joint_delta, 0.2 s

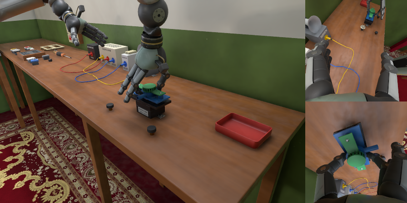R joints 118 29 -123 108 -54 19 -4, 518 -99 83, 2 18 -98, -99 12 1, 45, tips 0 -32 145, 23 88 140, 0 31 147, -23 91 139. L joints 20 81 -4 109 -69 37 147, 486 319 190, 24 -77 -59, -93 -37 10, 126, tips 0 76 145, 23 -74 147, 0 -74 147, -23 -74 147. Torso joints 613. Base. Camera 198 -604 335, 49 75 -44, 82 -56 -5

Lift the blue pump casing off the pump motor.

R519503511501484521502485t500513497i500493504m500479495r500499501 B500500500
